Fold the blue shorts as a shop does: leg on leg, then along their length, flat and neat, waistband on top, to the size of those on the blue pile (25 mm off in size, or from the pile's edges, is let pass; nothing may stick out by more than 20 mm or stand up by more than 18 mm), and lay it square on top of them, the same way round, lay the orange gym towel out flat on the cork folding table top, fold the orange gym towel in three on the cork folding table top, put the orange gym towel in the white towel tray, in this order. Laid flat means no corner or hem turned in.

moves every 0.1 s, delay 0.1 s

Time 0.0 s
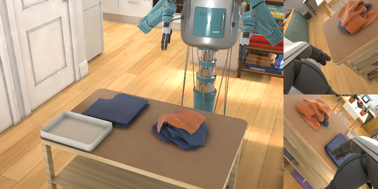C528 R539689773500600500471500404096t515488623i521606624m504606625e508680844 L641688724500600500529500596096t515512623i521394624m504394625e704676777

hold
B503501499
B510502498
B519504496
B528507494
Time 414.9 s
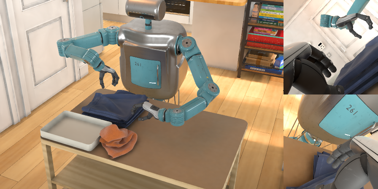C528 R456723707499600500585500553050t515514624i521579625m504580626e392682744 L496734642432567531560575472030t515476624i521431625m504431626e588716670

R524497494500517499500e501495497
R524498495500518500500
R524499494500518500500
R524500494500517501500
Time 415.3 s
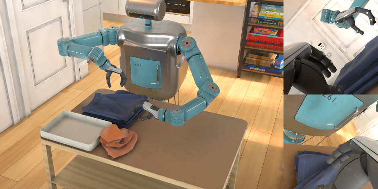C528 R467722704499600501596500526050t515514624i521579625m504580626e393680741 L496734642432567531560575472030t515476624i521431625m504431626e588716670

R525501494500517503500
R526501493500517504500
R526502493499517503500
R527504493500518503500
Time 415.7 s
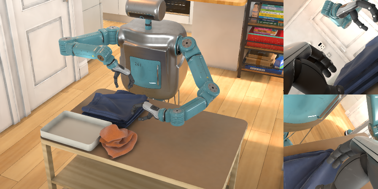C528 R478722701494600501600506502050t515514624i521579625m504580626e397677736 L496734642432567531560575472030t515476624i521431625m504431626e588716670

R527504492500518503500e516486482
R528505492500517504500
R528506492500517504500
R526506493500515503500
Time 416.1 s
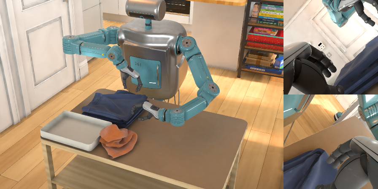C528 R490725698489599504596512476050t515514624i521579625m504580626e405671727 L496734642432567531560575472030t515476624i521431625m504431626e588716670

R522505494499513502500
R516504495499510501500
R511503497500507501500
R506502498
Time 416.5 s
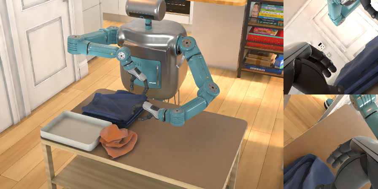C528 R497726696487599505592514463050t515514624i521579625m504580626e411670722 L496734642432567531560575472030t515476624i521431625m504431626e588716670

hold
hold
hold
hold
R499502500499500499500t500504500i500497500m500497500
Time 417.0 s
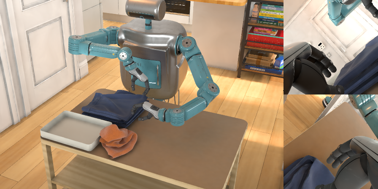C528 R498727695487599506591514461050t515514624i521579625m504580626e412669721 L496734642432567531560575472030t515476624i521431625m504431626e588716670

R499504500499500498500t500510500i500491500m500491500
R498506500499500497500t500512500i500488500m500488500
R498507501498500495500t500511500i500488500m500487500
R498509500498500494500t500510500i500489500m500489500
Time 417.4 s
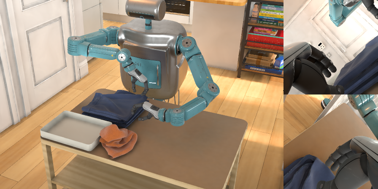C528 R497728695490599504592510461030t515524624i521569626m504570626e411671722 L496734642432567531560575472030t515476624i521431625m504431626e588716670

R498511500498500494500t500508500i500494500m500494500
R498512500498500495500t500503500i500496500m500496500
R499512500498500496500t500499500
R499512500t500503499i500496499m500497499
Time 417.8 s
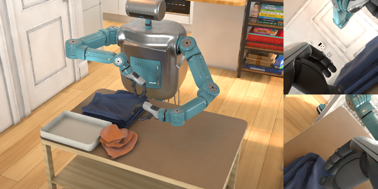C528 R497733695499600501592502461014t516532624i521561626m504561626e407677725 L496734642432567531560575472030t515476624i521431625m504431626e588716670

R500512500t500502500i500499500m500500499e499505501
R500511499e500503500
R500509499m500501500
R500506500i500501500
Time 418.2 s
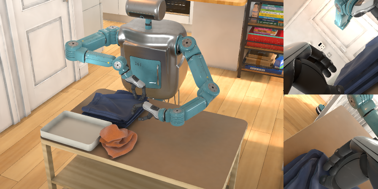C528 R497738695500600500592501461011t516534624i521560626m504560625e406680726 L496734642432567531560575472030t515476624i521431625m504431626e588716670

R500504500
Rt499500500
R500503500m500500501
R500503500500500500500
Ri500501500
Rt499500500m501501501
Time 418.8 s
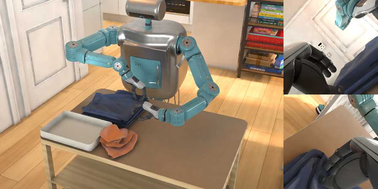C528 R497739695500600500592500461011t515533624i521560625m504559625e406681726 L496734642432567531560575472030t515476624i521431625m504431626e588716670

hold
R500503500
R501503499i500502500
R502502499m500502500
R503502498
R504502498m499503501
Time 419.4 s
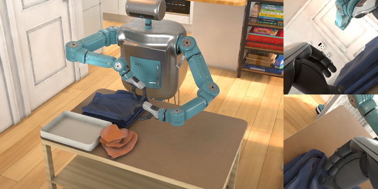C528 R497739695500600500592500461012t515533624i521560625m505559625e407681726 L496734642432567531560575472030t515476624i521431625m504431626e588716670

R504502498i500501501
R504502498t499501500
hold
R502502499m500503501
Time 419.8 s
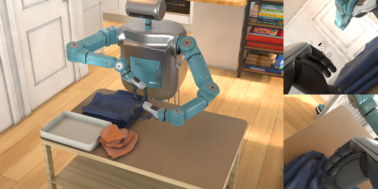C528 R499739694500600500592500461013t515532625i521560625m504560625e408681724 L496734642432567531560575472030t515476624i521431625m504431626e588716670

Rt500502499
Rt500503499
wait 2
R501499500t500496500i500508500m500509501
R500495500t500489500i500515500m500516501
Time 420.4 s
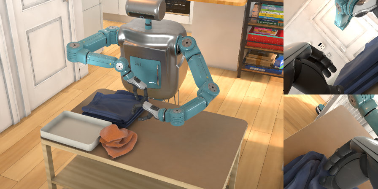C528 R499739694500600500592500461013t515532624i521561626m504561625e408681724 L496734642432567531560575472030t515476624i521431625m504431626e588716670

R500490500t500482499i500520499m500521499
R499486500t500482499i500510500m500514499
R499482500t500492500i500502500m500502499
R499480501500499500500t500500501m500496500
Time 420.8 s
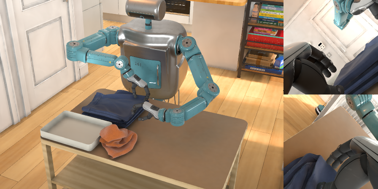C528 R499735694500600500592500461048t515517624i521579625m504581625e408679724 L496734642432567531560575472030t515476624i521431625m504431626e588716670

R498484501500493500500m500495500
R497490502500487500500
R497494502500483500500
R497497502500482500500
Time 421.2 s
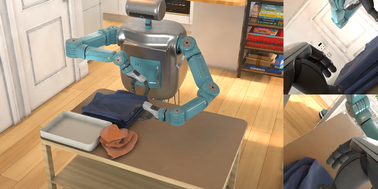C528 R498728694500600500596500473045t515516625i521577625m504577625e407676725 L496734642432567531560575472030t515476624i521431625m504431626e588716670

R497497502501482499500
R496498503501482500500e503504497
R496498504500481500500e503503497
R496499504500482500500
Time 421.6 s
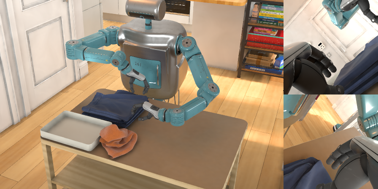C528 R497727695500600500600500496045t515517625i521577625m504576625e408678724 L496734642432567531560575472030t515476624i521431625m504431626e588716670

R497499504500484500500
R497500503500487500500
R497500502500491500500
R498500502500493500500
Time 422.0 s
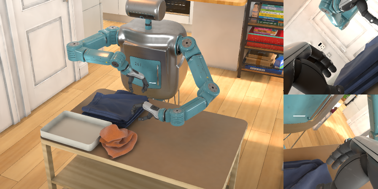C528 R495727697500600500598499521045t515517625i521577625m504576625e410680723 L496734642432567531560575472030t515476624i521431625m504431626e588716670

hold
hold
hold
R500500500500497501500
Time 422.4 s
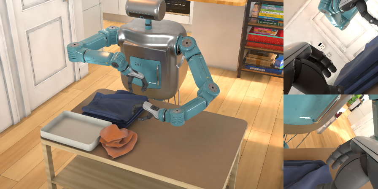C528 R495727698501600500597499526045t515517625i521577625m504576625e410681723 L496734642432567531560575472030t515476624i521431625m504431626e588716670

R499500500499494501500
R499500500499491501500
R499501501499489502500
R499501501498485502500
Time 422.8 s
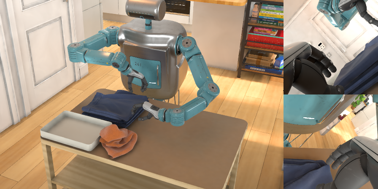C528 R494727698499600499594501533045t515517625i521577625m504576625e411681722 L496734642432567531560575472030t515476624i521431625m504431626e588716670

R499501501497482502500e511497492
R499501501497481503500
R499502501498481503500
R499502501498481503500
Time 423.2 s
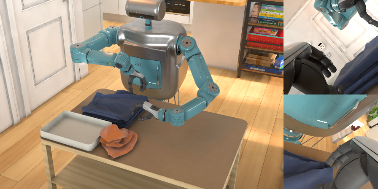C528 R494727698496600494581506558045t515517625i521577625m504576625e417680717 L496734642432567531560575472030t515476624i521431625m504431626e588716670

R498502501498481503500
R499503502497481503500
R499503501497481502500
R499503501498481502500e513496493
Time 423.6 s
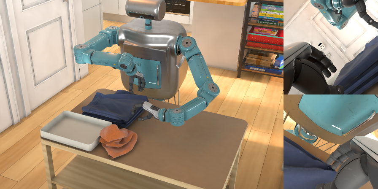C528 R493728698495599490564511576045t515517625i521577625m504576625e421680715 L496734642432567531560575472030t515476624i521431625m504431626e588716670

R499504501498481503500
R499504501497481503500
R498505501497482503500
R498510501499488502500
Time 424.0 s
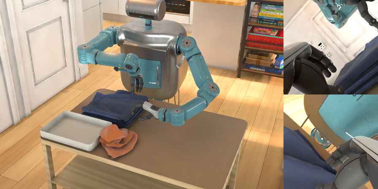C528 R493730699495599485536516592045t515517625i521577625m504576625e427679712 L496734642432567531560575472030t515476624i521431625m504431626e588716670

R499515501500495501500
R499515501
R499513501
R500510500
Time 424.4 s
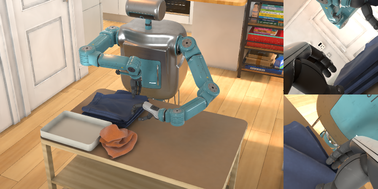C528 R492735699495599484529517594045t515517625i521577625m504576625e428682712 L496734642432567531560575472030t515476624i521431625m504431626e588716670

R500507500
R500503500
hold
hold
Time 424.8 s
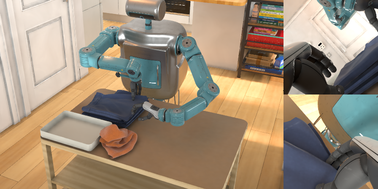C528 R492738699495599484529517594045t515517625i521577625m504576625e428684712 L496734642432567531560575472030t515476624i521431625m504431626e588716670

Rt500505500i500495500m500496500
hold
Rt500505500i500495500m500496500
Rt500505500i500495500m500496500
Rt500505500i500495500m500496500
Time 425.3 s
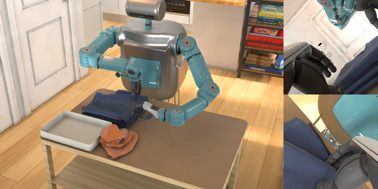C528 R492738699495599484529517594035t515522625i521571625m504572625e428684712 L496734642432567531560575472030t515476624i521431625m504431626e588716670

Rt500505500i500495500m500496500
Rt500506499i500495500m500495500
Rt500506499i500495500
Rt500505500i500495500m500495500
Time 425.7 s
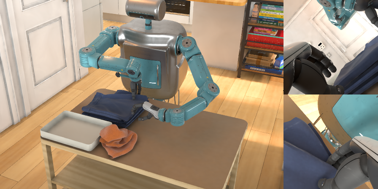C528 R492738699495599484529517594021t515529624i521564626m504566625e428684712 L496734642432567531560575472030t515476624i521431625m504431626e588716670

Ri500495500m500495500
Rt500503500i500494500m500495500
Rt500505500i500494500m500495500
Rt500505500i500494500m500495500
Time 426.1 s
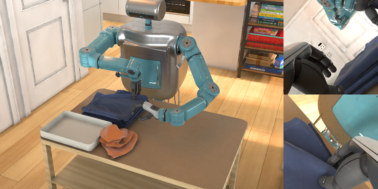C528 R492738699495599484529517594012t515532624i521558626m504561625e428684712 L496734642432567531560575472030t515476624i521431625m504431626e588716670

Rt500505500i500494500m500495500
Rt500505500i500493499m500495500
Rt500506500i500493499m500495500
Rt500507499i500493498m500494500
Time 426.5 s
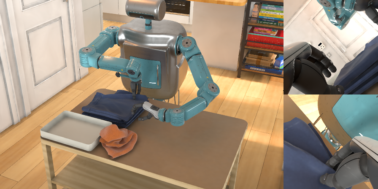C528 R492738699495599484529517594003t515536626i521553626m504555626e428684712 L496734642432567531560575472030t515476624i521431625m504431626e588716670

Rt500503499m500494499
Ri499497499m500493499
Rt500509497i499495498m500497498
Rt501515496i499492497m500497498
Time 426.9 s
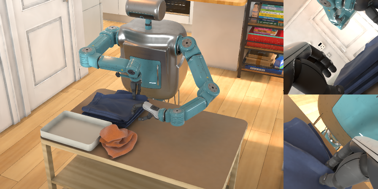C528 R492738699495599484529517594002t515534626i521552626m504551627e428684712 L496734642432567531560575472030t515476624i521431625m504431626e588716670

Rt501520494i499489496m501496497
Rt501520494m501494497
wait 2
Ri498488496
hold
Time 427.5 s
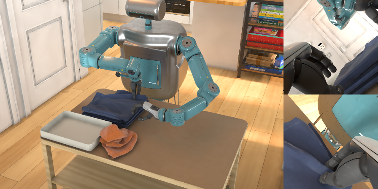C528 R492738699495599484529517594001t516536626i522552626m504553626e428684712 L496734642432567531560575472030t515476624i521431625m504431626e588716670

hold
Ri498489496
Rt501520493
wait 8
R500499500
R500498500
R501496500
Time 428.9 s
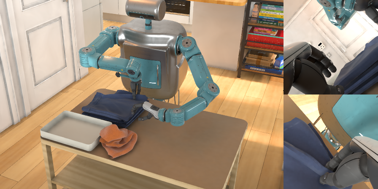C528 R492738699495599484529517594001t515536626i520551626m504553626e428684712 L496734642432567531560575472030t515476624i521431625m504431626e588716670

R501495500e501494499
R501494500
R501494500
R501495501
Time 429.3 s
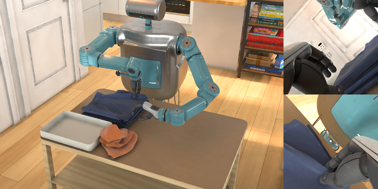C528 R492735699495599484529517594001t515536626i520551626m504553626e428681712 L496734642432567531560575472030t515476624i521431625m504431626e588716670

R501497501
hold
hold
hold
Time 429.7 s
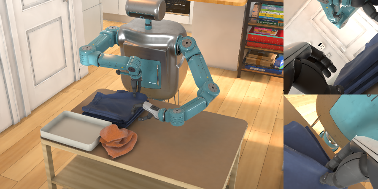C528 R492734699495599484529517594001t515536626i520551626m504553626e428681712 L496734642432567531560575472030t515476624i521431625m504431626e588716670

R501500500
R502500500
R503500500
R504500499
R505500499
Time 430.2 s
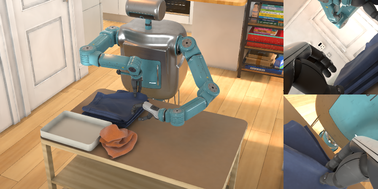C528 R494734699495599484529517594001t515536626i520551626m504553626e429681711 L496734642432567531560575472030t515476624i521431625m504431626e588716670

R506500499
R506501500
R506502500499499500500
R506503501496499501500
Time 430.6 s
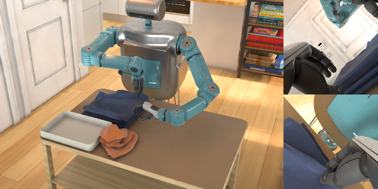C528 R496735699494598483529518594001t515536626i520551626m504553626e431682711 L496734642432567531560575472030t515476624i521431625m504431626e588716670

R505503501494500501500
R504503501494500501500
R503503501496500501500
R502503501497500501500
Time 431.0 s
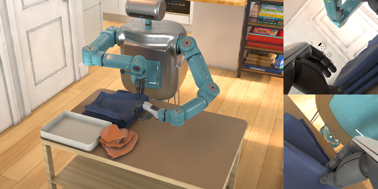C528 R498736699493597476528525593001t515536626i520551626m504553626e432681710 L496734642432567531560575472030t515476624i521431625m504431626e588716670

R501502500
R501501500499500500500
hold
hold
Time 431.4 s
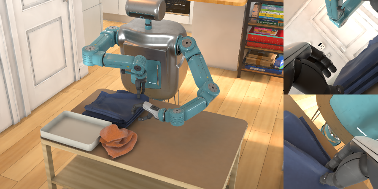C528 R498737699492596474528527592001t515535626i520551626m504553626e432681710 L496734642432567531560575472030t515476624i521431625m504431626e588716670

hold
R499500500
R499501499
R499501499
R498501499
R498501498
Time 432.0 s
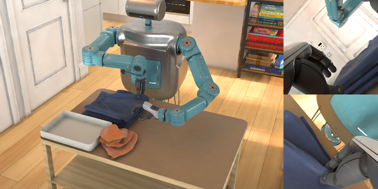C528 R498737699492596474528527592001t515536626i520551626m504553626e432681710 L496734642432567531560575472030t515476624i521431625m504431626e588716670

R498501498
hold
R498500499
hold
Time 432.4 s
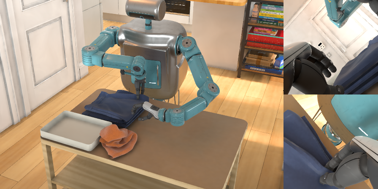C528 R497737698492596474528527592001t515536626i520551626m504553626e431681710 L496734642432567531560575472030t515476624i521431625m504431626e588716670

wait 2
Rt502518494i500491496m500495497
Rt501507497i501502500m500503499
Rt500495498i500511499m500512499
Rt500491498i500516500m500514499
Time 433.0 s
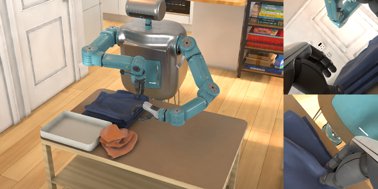C528 R497737698492596474528527592003t515535625i521552626m504555626e431681710 L496734642432567531560575472030t515476624i521431625m504431626e588716670

Rt500489499i500519499m500512500
Rt500493500i500510499m500505500
Rt500498501i500502500
hold
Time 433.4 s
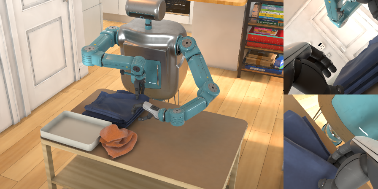C528 R497737698492596474528527592028t515526624i521569625m504568625e431681710 L496734642432567531560575472030t515476624i521431625m504431626e588716670

Rt500501500
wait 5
R501497502501500500500
R501493504503500499500
R501487504506503498500
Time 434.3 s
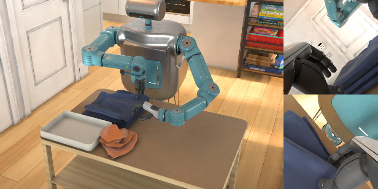C528 R497736699492597475528526592026t515527624i521568626m504568625e431681710 L496734642432567531560575472030t515476624i521431625m504431626e588716670

R500483502507506498500e496494501
R495479502507511497500e490492504
R491476502507515497500e483492507
R487476502507517497500
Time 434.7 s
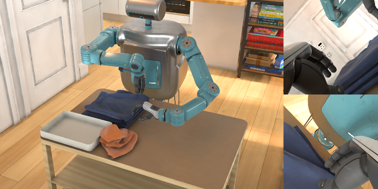C528 R496730700494599484537517591026t515527624i521568626m504568625e429679711 L496734642432567531560575472030t515476624i521431625m504431626e588716670

R486480502507517497500
R486485502505517497500
R488489502502518498500
R488492502501519498500
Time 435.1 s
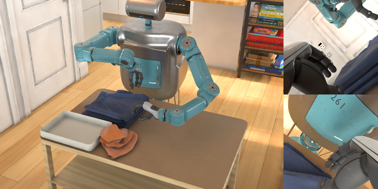C528 R490721701496600495562507578026t515527624i521568626m504568625e418677717 L496734642432567531560575472030t515476624i521431625m504431626e588716670

R488492501501519498500
R488493501501519499500e478495516
R488494501501518499500e479493517
R487494501501518499500
